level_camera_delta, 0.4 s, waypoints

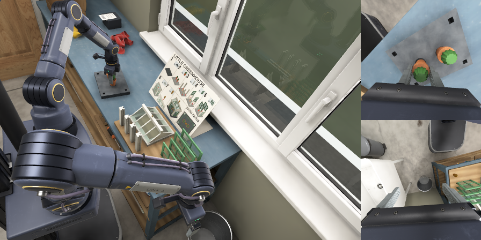R 122 739 261, 0 100 0, -42 0 91, 110. L -244 1012 1122, -1 100 0, 20 0 98, 41. Base. Camera 1845, 12 76 64, 99 -16 0

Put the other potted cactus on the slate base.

R500500499500500500500 L501500499499500499490 B500500500
